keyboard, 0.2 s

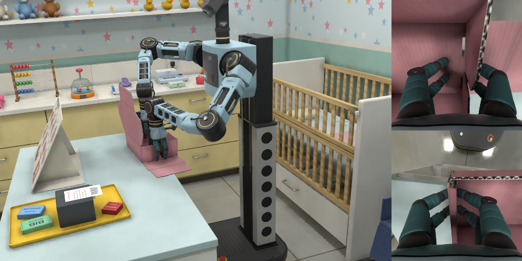R -260 625 1796, 0 100 0, 42 0 -91, 3, tips 19 -14 129, 19 5 128, -19 6 129, -19 -14 129. L -193 643 1583, 0 100 0, 41 0 -91, 32, tips 18 26 131, 19 -22 131, -19 -22 131, -19 25 131. Base. Camera 1481, -2 32 95, 100 5 0

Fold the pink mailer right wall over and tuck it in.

R> x3 thumb 0 2 -1 index 0 -3 -2 middle 0 -2 -3 ring 0 3 -2 L> d1 r21 s5 z22 thumb -1 -2 0 index 0 1 0 middle 0 2 0 ring 0 -5 0
